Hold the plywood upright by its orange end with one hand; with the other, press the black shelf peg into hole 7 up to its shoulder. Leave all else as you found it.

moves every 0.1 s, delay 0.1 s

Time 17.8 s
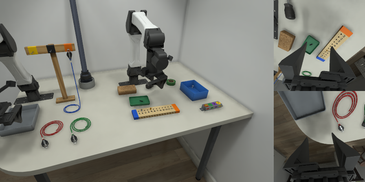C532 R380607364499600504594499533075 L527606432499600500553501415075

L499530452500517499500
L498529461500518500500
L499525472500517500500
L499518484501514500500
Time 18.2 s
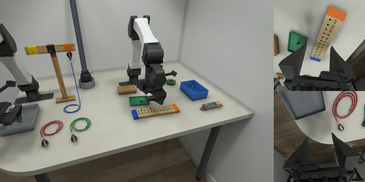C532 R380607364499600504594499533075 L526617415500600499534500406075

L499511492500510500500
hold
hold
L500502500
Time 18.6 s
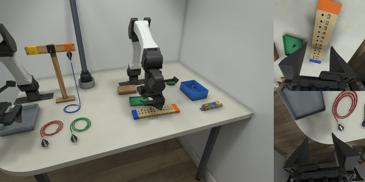C532 R380607364499600504594499533075 L526621412500600499524499403075

hold
L497503498499501500500
L494505497495502501500
L494512497494502502500
L495519498493502502500
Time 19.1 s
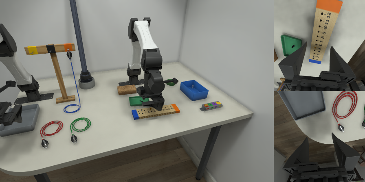C532 R380607364499600504594499533075 L525622412499600496523497403075

L496522497
L496519498
L499512498
hold
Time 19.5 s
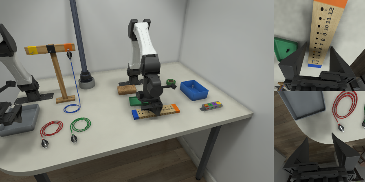C532 R380607364499600504594499533075 L524629411498600491522492403075

hold
L498503501501500501473
hold
L498503501
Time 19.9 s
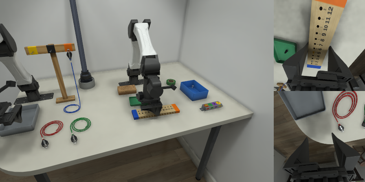C532 R380607364499600504594499533075 L524630411498600491522492403059

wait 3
R505501495499497498500 L498495500500499501500
R511503490498493495500 L498488499500498501500
R518505484496489492500 L496482496500493501500
R523507481495485490500 L494480491499488501500
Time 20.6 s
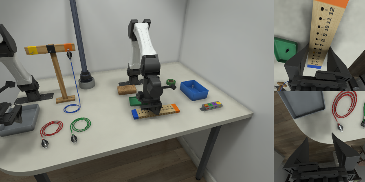C532 R382607362502600503593497537075 L524629412497600492523493403059

R527507479494484490500 L487482482499485501500
R529507479494483490500 L481487475499484501500
R529507479494483490500 L475492469500485501500
R529507479493483489500 L473494468500483501500
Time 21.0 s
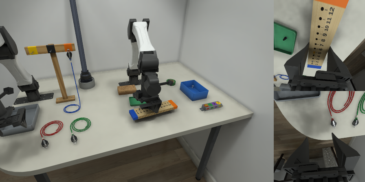C532 R390610355514599497583490554075 L520624407497600491540493408059

R528507480493484489500 L481495477501469502500
R528506482493484490500 L492496489501452504500
R529505483492483491500 L498497497502442505500
R530504483492483491500 L499497499502438505500
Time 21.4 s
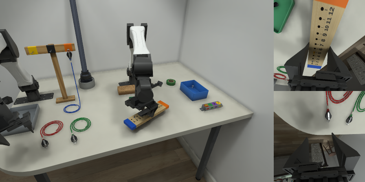C532 R402612347529595493566485573075 L513623398497600491578497438059

R531504483492483491500 L500497500502437505500
R532504483492484490500 L501497500502437505500
R531503484491484490500 L501497500502437505500
R531502484491484491500 L501497500502437506500
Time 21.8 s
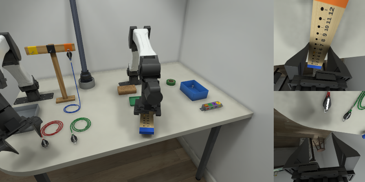C532 R411613342540591491550487586075 L512623398497600491600503503059

R530501485490484491500 L501498500502438506500
R530501486490484491500 L500498502502438506500
R530500487490484491500 L499496502502437506500
R532500488490484492500 L497494498501440505500
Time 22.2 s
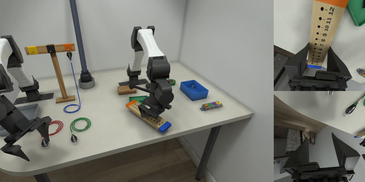C532 R423613335554583489528494596075 L512624398497600492557508582059

R532499489490484492500 L488494485500455503500
R531498490490484491500 L477495472499473502500
R531497490489485491500 L471495464498482501500
R531497491489485491500 L470497463498484501500
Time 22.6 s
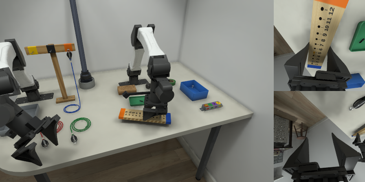C532 R433613332563577491510504599075 L508623394497600493510508599059

R529498493490486492500 L473500468499483501500
R525498494491488493500 L477502474500483502500
R519499496493491495500 L483504481501483502500
R515499497495493496500 L488506486500483502500
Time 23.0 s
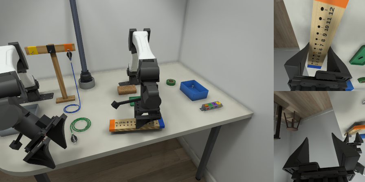C532 R443612329572569493494516598075 L498624382498600491488509599059

R509500498497496498500 L492509491500486501500
L496511494500490501500
R503501499499499499500 L498513497500494500500
L498515500
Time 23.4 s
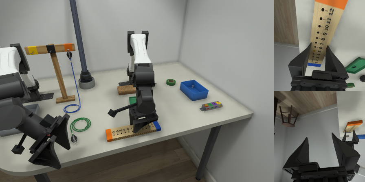C532 R446611328574567494489521597075 L495627377498600490470509595048

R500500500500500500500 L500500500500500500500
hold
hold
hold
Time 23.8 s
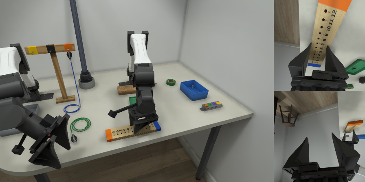C532 R446611328575566493490522597075 L496626377498599490468509594048

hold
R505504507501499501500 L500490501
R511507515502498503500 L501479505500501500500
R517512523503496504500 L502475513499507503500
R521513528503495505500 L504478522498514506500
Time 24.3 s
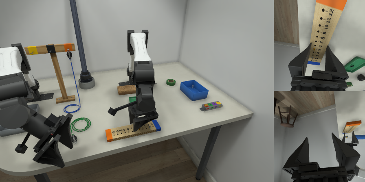C532 R449612331573568496487520597075 L496623379497600491469508595048

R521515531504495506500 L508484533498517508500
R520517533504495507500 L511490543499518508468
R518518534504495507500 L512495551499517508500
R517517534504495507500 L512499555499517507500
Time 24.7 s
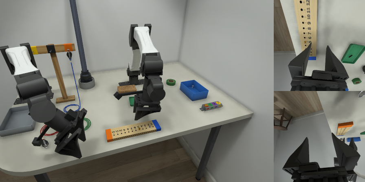C532 R457616342569572503479516597075 L499618392486599492489507599037

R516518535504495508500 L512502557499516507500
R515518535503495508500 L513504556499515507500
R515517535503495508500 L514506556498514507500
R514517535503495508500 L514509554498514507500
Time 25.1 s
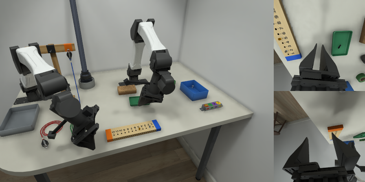C532 R463621355562578510472510595075 L504619414475597497509506599016

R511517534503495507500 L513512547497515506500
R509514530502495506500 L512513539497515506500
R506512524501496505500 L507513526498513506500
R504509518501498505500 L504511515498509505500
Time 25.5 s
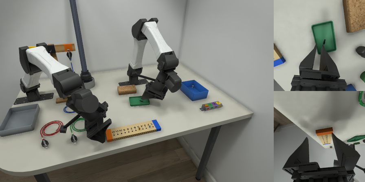C532 R468625366556582516465506593075 L509624432467594502528508596016

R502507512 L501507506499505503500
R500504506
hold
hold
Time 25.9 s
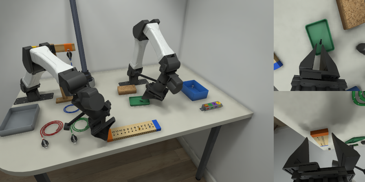C532 R469626370553583517463504593075 L510625434464593503534510594016

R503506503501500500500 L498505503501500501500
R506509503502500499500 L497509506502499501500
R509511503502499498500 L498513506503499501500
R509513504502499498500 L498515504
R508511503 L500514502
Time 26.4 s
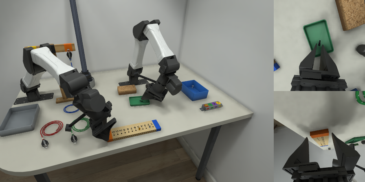C532 R470628370554582519463504593075 L509628435464593504533509594016

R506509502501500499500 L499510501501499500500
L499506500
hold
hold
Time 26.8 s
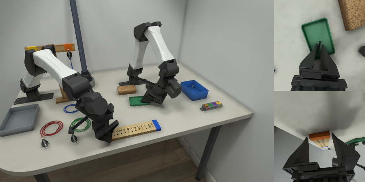C532 R472631371555581519463503593075 L509631435464593505533508594016

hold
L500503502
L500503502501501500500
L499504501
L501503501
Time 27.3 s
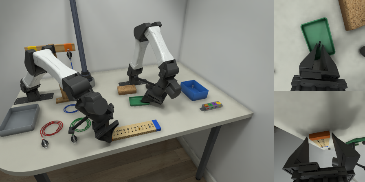C532 R472631370555581519463504593075 L509632436464593505533508594016

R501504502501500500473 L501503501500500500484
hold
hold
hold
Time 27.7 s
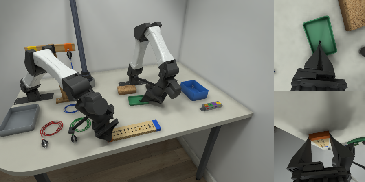C532 R473631370556581519463503593060 L509632436463593504532508594001

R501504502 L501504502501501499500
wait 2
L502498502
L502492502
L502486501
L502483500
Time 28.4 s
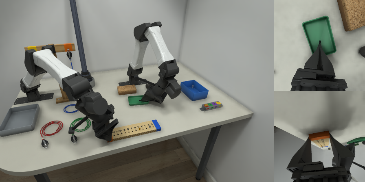C532 R473631370556581519463503593060 L509631436463593506532507594001

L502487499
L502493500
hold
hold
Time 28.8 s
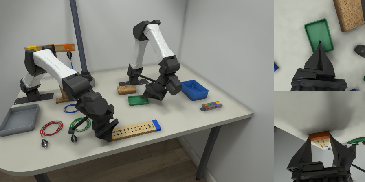C532 R473631370556581519463503593060 L509626436463593505533508594001

R501504503502500500500 L502495499496503496500
R500503503 L502491497493506492500
R500503506503499501500 L500488494489507489500
R499503508505499501500 L498489490488509487500
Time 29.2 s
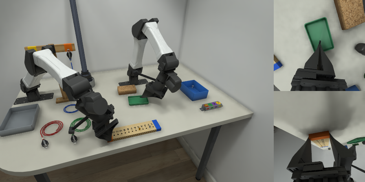C532 R472631370556581519463503593060 L509624435468595501537511592001

R497503507506500501500 L497489486487509487500
R497502510506500502500 L496489481486510486500
R497502510506500502500 L494489478486510486500
R495502508507500502500 L492489475486510486500
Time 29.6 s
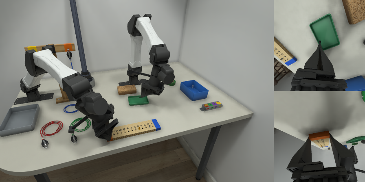C532 R472630371555581522463500593060 L507620429484598487550519585001

R496502509 L491489472486509487500
R496502509506499501500 L490490470486509487500
R495502508506500502500 L490491468487509487500
R495502510507500502500 L489491467487510486500
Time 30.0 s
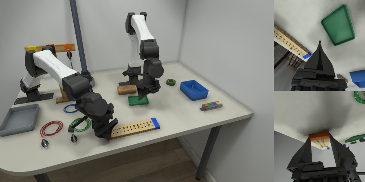C532 R471630373554581525463496593060 L503616417499595469564524573001

R495502508507500502500 L489491466486509486500
R496502508507500502500 L489490464485510487500
R497502508 L489492464485510487500
R497503507505500501500 L490494465485510487500
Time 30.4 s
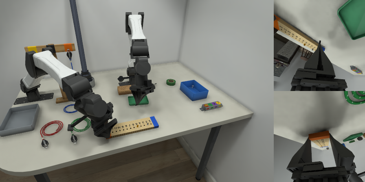C532 R470630374553580529463491592060 L499613406508589455575524561001

R496503506506500501500 L489497466486510486500
L489501467487510486500
R498503507 L489503470487509487500
L490504472487509487500
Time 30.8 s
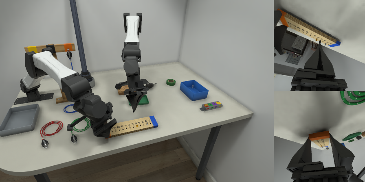C532 R470629375552580531463489592060 L495612393516576437586521547001

L491504474487510487500
L491504476487510487500
L493505481487509487500
L494507486488508488500
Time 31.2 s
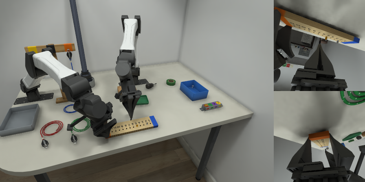C532 R469629375552580530463489592060 L492613383519561423593513534001

L496510491491506491500
L498511494494504494500
L499509496
hold
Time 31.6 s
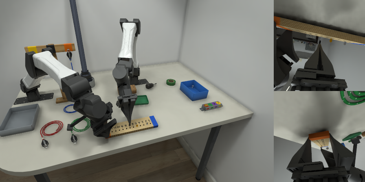C532 R469629375552580530463489592060 L491616380519550415596507526001

L499502500500501499500
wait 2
L500502501501500500500
L500502501502500500500
L498503501503500499500
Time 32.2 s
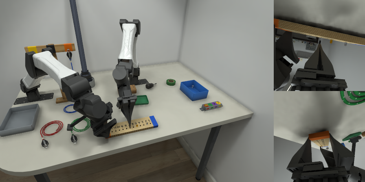C532 R469629375552580530463489592060 L491616380519549415596507526001

L497503500503500499500
L500502499502500500500
L500502499502500500500
hold
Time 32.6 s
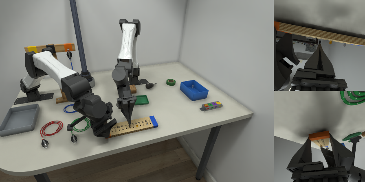C532 R469629375552580530463489592060 L491617380519552417596505526001

hold
hold
L501502499500499500500
L502503499500498500500
L502504500
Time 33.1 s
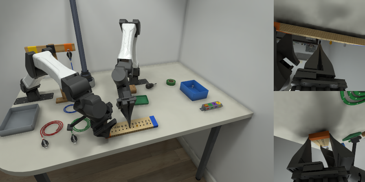C532 R469629375552580530463489592060 L491618380520553417596505526001

L501506502501499500500
L500510505503500500500
L500514509505500500500
L499522515509500499500
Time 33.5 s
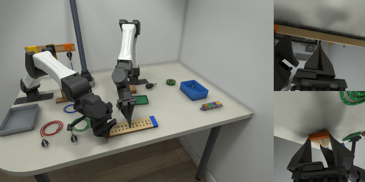C532 R469629375552580531463489592060 L491619380521553418596504527001

L500530522512501499500
L502531522513501499500
L502530522
hold
